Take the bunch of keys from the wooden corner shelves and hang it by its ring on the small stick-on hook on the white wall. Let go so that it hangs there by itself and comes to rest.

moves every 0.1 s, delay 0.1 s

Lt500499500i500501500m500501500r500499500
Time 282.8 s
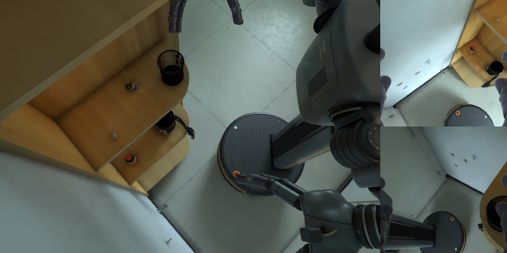C572 R509643373511559420406532510151t522413676i522587676m478587676r478413676e561675481 L531634247432574498492496600151t522588676i522412676m478412676r478588676e646657215

L500500500500502500500t500491500i500509500m500509500r500491500
L499501500501506500500t500488500i500512500m500512500r500488500
L497503502501509500500t500489500i500511500m500511500r500489500
L495505504501512500500t500492500i500511500m500511500r500489500
L491509508501515501500t500495500i500511500m500511500r500489500
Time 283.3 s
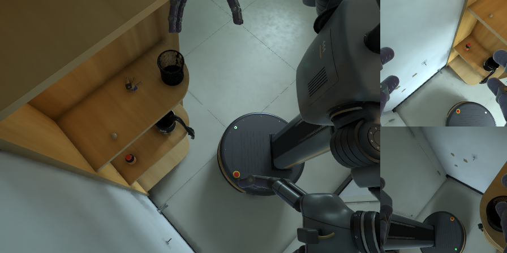C572 R509643373511559420406532510151t522413676i522587676m478587676r478413676e561675481 L529636249433574508505495600127t522573676i522427676m478427676r478573676e646659215

L486514513500517501500t500495500i500511500m500511500r500489500
L483518517500518501500t500494500i500511500m500511500r500489500
L479520519499518502500t500493500i500511500m500511500r500489500
L476522521498518503500t500492500i500504500m500504500r500496500
L473523523498518503500t500492500i500505500m500505500r500495500
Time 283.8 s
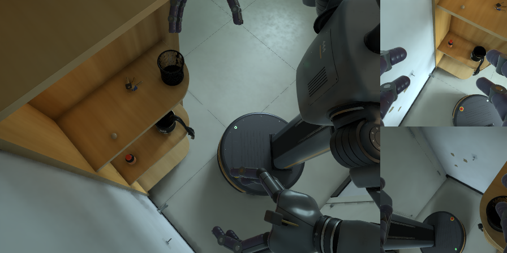C572 R509643373511559420406532510151t522413676i522587676m478587676r478413676e561675481 L519646259437572529539497592101t522563676i522443676m478443676r478557676e642661212

L471524524498518504500t500491500
L469525525497517504500t500499500i500508500m500508500r500492500
L467525526496517504500t500490500i500522498m500522498r500478498
L465525528496517505500t500501500i500501500m500501500r500499500
L464525528495516505500t500499500i500493500m500493500r500507500
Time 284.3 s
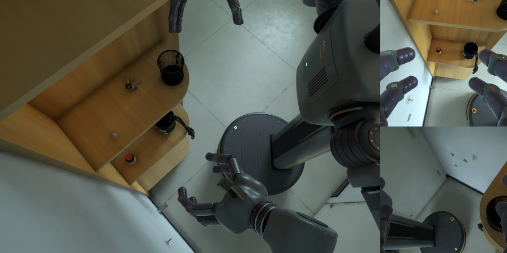C572 R509643373511559420406531510151t522413676i522587676m478587676r478413676e561675481 L503658272444571544565505576076t522553676i522457675m478457675r478543675e630659208

L464525528495516505500
L464524529494516505500
L464522530494515505500
L464521532493515505500
L464521533492515505500
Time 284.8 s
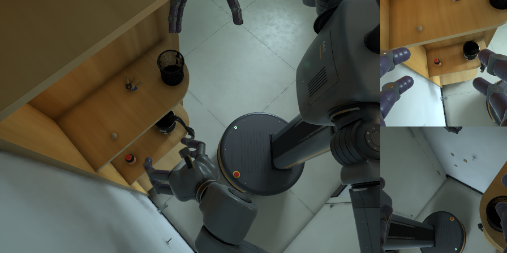C572 R509643373511559420406531510151t522413676i522587676m478587676r478413676e561675481 L482673290455572552586520547089t522555676i522446676m478446676r478554676e599655205

L465519534492515504500
L467518536492514503500e444497514
L468516539491514503500e444495518
L470514541490514502500
L473514544489514501500
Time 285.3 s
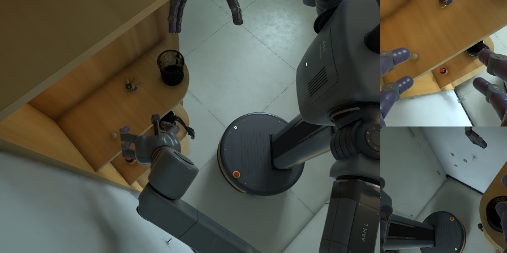C572 R509643373511559420406532510151t522413676i522587676m478587676r478413676e561675481 L464683311467579551594529516090t522555676i522446676m478446676r478554676e567654213

L476513546488513500500
L480511548488512499500
L484510550488511498500e450487545
L488510551487510496500
L492508550487509495500
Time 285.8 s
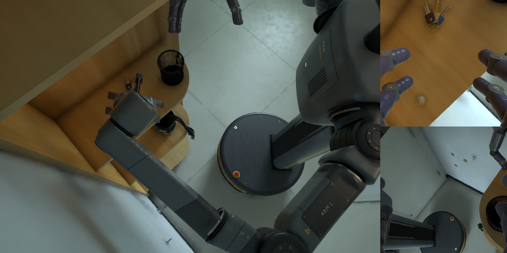C572 R508643373511559420406532510151t522413676i522587676m478587676r478413676e561675481 L454690337483591538596524486090t522555676i522446676m478446676r478554676e538649237

L495509549487508495500
L498510547486507494500
L500511541486505493500
L501509531488503494500
L502508519491501495500
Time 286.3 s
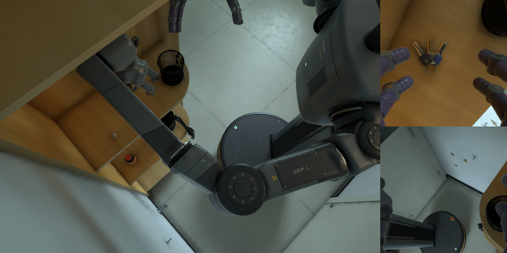C572 R508643373511559420406532510151t522413676i522587676m478587676r478413676e561675481 L453697360499599515595505471090t522555676i522446676m478446676r478554676e521644269

L502505508494500497500
L501503502496500499500
hold
hold
L500500500500500500500
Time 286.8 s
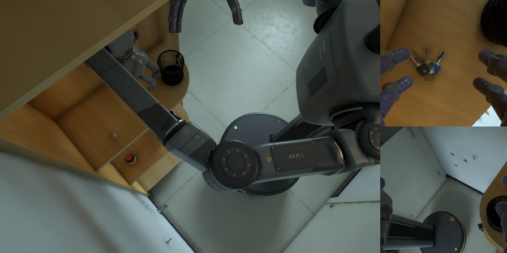C572 R509643373511559420406532510151t522413676i522587676m478587676r478413676e561675481 L453698362502600508595500470090t522555676i522446676m478446676r478554676e520643276

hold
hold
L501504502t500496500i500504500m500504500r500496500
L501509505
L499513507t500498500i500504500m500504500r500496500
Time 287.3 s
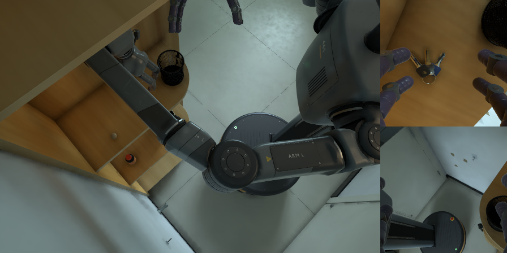C572 R509643373511559420406532510151t522413676i522587676m478587676r478413676e561675481 L453700363503600508595500470084t522552676i522448676m478448676r478552676e520644277

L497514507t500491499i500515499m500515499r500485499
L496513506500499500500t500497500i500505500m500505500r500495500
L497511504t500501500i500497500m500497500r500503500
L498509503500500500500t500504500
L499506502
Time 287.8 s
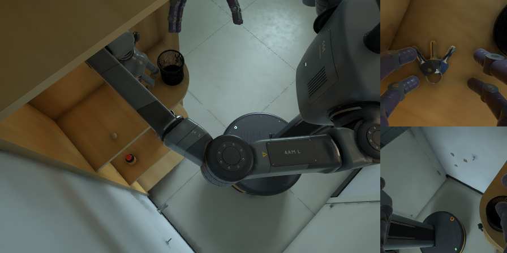C572 R508643373511559420406532510151t522413676i522587676m478587676r478413676e561675481 L452707366503600508596500471079t522550676i522452676m478452676r478548676e519647280

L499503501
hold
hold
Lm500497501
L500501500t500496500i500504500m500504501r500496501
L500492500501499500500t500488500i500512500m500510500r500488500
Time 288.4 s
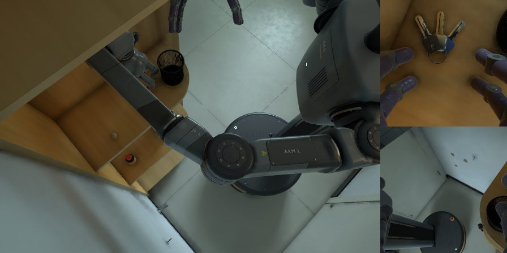C572 R509643373511559420406532510151t522413676i522587676m478587676r478413676e561675481 L451707367503600508596500471081t522550676i522450676m478452676r478550676e519647281

L499483500502496501500t500492500i500507500m500505500r500493500
L498481499504491502500t500493499i500511499m500512498r500489498
L498486498506487503500t500483496i500525494m500527494r500475494
L497491499508485504500t500498500i500502500m500502500r500498500e504497480
L496495499508484505500t500490498i500512498m500511498r500488498e505496479
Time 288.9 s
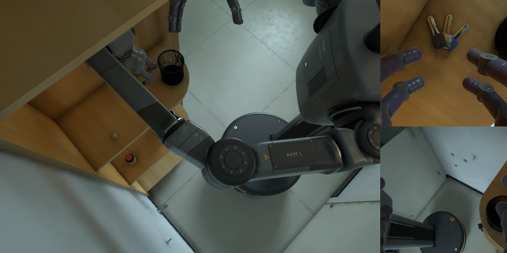C572 R509643373511559420406532510151t522413676i522587676m478587676r478413676e561675481 L450700367497599515599505487040t522531674i522472673m478474673r478528673e520644274

L496497499507484505500t500507502i500490503m500488503r500511503
L497497499507484504500
L497497500508485504500
L497498500508485504500
L497499499507484504500i500498500r500501500
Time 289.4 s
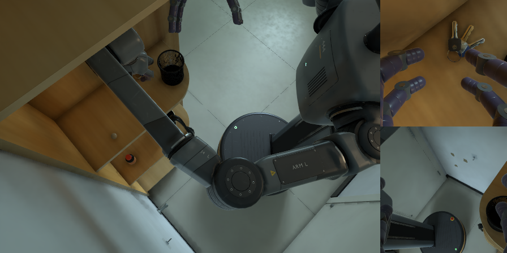C572 R508643373511559420406532510151t522413676i522587676m478587676r478413676e561675481 L447698367482595526597514519055t522538676i522464676m478463676r478537676e523644264

L497500499507484504500
L496500500508484505500
L496501500508485505500
L497502501507485504500
L496503501507485504500
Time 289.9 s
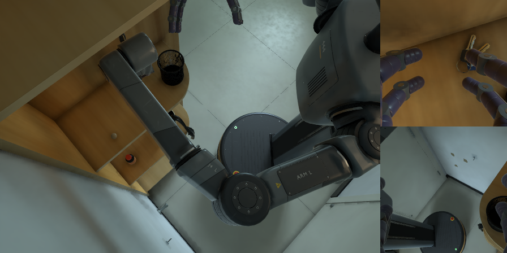C572 R508643373511559420406532510151t522413676i522587676m478587676r478413676e561675481 L445698367465589531585517550056t522538676i522462676m478463676r478538676e526644257

L496506502506487504500
L496510501505489503500
L497512502503493502500
L498512502
L499507502
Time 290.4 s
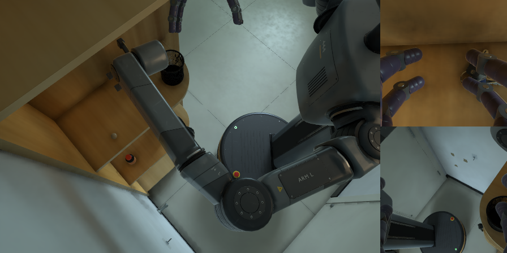C572 R508643373511559420406532510151t522413676i522587676m478587676r478413676e561675481 L442703368454584530573516567056t522538676i522462676m478463676r478538676e526645257

L499503500500500500500
hold
L499502499
Lr500502501
L500502496
L502502492
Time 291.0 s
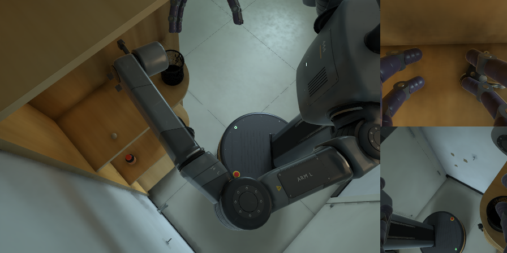C572 R509643373511559420406532510151t522413676i522587676m478587676r478413676e561675481 L442703368455584531573515567056t522538676i522462676m478463676r478537675e526646257

L504502487r500501501
L505502482
L507503476r500501501
L508503473
L508503472e514497478
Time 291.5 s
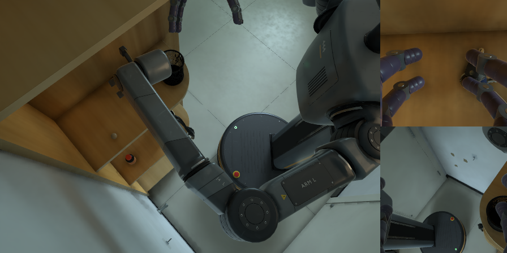C572 R509643373511559420406532510151t522413676i522587676m478587676r478413676e561675481 L445703360454583531572515567056t522538676i522462676m478463676r478538676e531646247

L508503472e514498479
L509503472
L509503472498500500500
L508503472
L508503473
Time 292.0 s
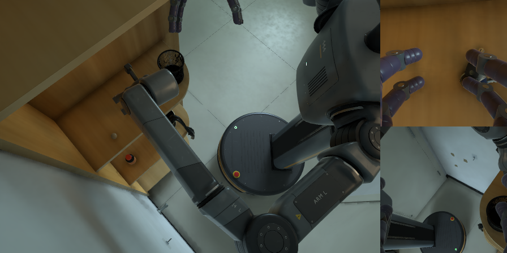C572 R509643373511559420406532510151t522413676i522587676m478587676r478413676e561675481 L450703345454583530572516568056t522538676i522462676m478463676r478538676e539646235

L507503475
L506503479
L505503484
L503502489
L501497495
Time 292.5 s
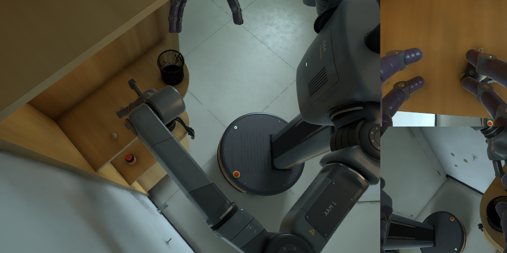C572 R509643373511559420406532510151t522413676i522587676m478587676r478413676e561675481 L453703334454583530572516568056t522538676i522462676m478463676r478538676e546648228

L500491500498501500500
L501486505497505498500
L502486509495508496500r500499499
L503490511493510494500
L503495513493512493500
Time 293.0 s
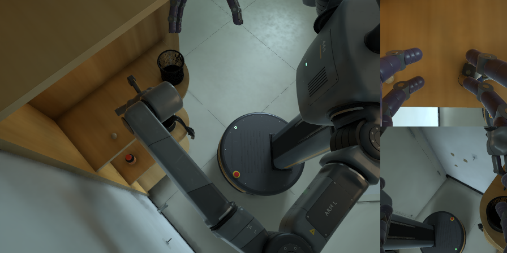C572 R509643373511559420406532510151t522413676i522587676m478587676r478413676e561675481 L454698336460587528578516560056t522538676i522462676m478463676r478538676e542645233

L503498513492512492500
L504500512492512492500
L504500512492513493500e485492522
L504501512492513493500
L504501512492512493500
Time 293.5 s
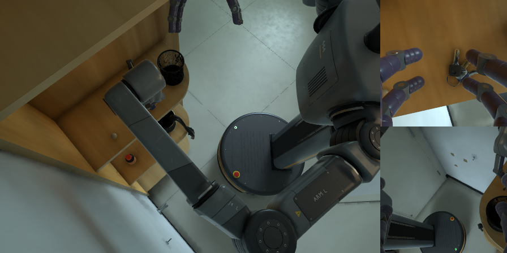C572 R508643373511559420406532510151t522413676i522587676m478587676r478413676e561675481 L457698343480595522592511537056t522538676i522462676m478463676r478537676e533642245

L505502512492512493500
L504502511493511494500
L503502510493509494500
L502502507494508495500
L502501506496506497500
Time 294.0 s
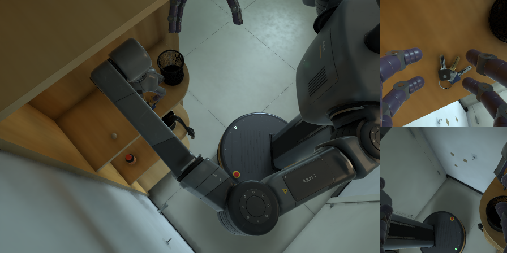C572 R508643373511559420406532510151t522413676i522587676m478587676r478413676e561675481 L459699348496599511599502516056t522538676i522462676m478463676r478538676e526641258

hold
L501500500500501500500
hold
hold
L502500500500504500500
